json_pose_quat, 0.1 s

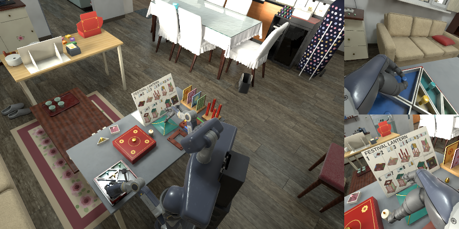R 419 -405 206, 69 33 -64, 43 -90 -1, 96, tips 15 -12 123, 21 106 124, 4 106 125, -13 107 122, -28 104 102. L 529 167 51, 68 -30 -67, -43 -90 -4, 2, tips 15 -35 124, 16 -59 125, 6 -45 63, -10 -43 56, -22 -42 51. Base. Camera -6 542 1315, 25 -64 -73, -91 -42 5
{"right": {"position": [0.419, -0.405, 0.206], "rotation": [0.095, -0.885, -0.197, -0.411], "gripper": 0.096, "thumb": [0.015, -0.012, 0.123], "index": [0.021, 0.106, 0.124], "middle": [0.004, 0.106, 0.125], "ring": [-0.013, 0.107, 0.122], "little": [-0.028, 0.104, 0.102]}, "left": {"position": [0.529, 0.167, 0.051], "rotation": [0.073, 0.889, -0.206, 0.402], "gripper": 0.002, "thumb": [0.015, -0.035, 0.124], "index": [0.016, -0.059, 0.125], "middle": [0.006, -0.045, 0.063], "ring": [-0.010, -0.043, 0.056], "little": [-0.022, -0.042, 0.051]}, "base": [0.000, 0.000, 0.000]}

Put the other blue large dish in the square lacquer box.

{"left": {"position": [0.530, 0.168, 0.051], "thumb": [0.015, -0.034, 0.124], "index": [0.016, -0.061, 0.125], "ring": [-0.011, -0.044, 0.055]}}
